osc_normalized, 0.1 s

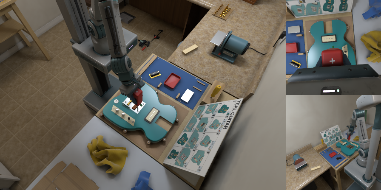R 488 -221 209, 35 0 -94, -1 -100 0, 42. Base. Camera 748 -555 988, -28 41 -87, 82 58 1

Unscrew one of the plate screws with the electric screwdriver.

[-0.005, 0.000, -0.019, 0.000, 0.000, 0.000, 0.42, 0.000, 0.000, 0.000]
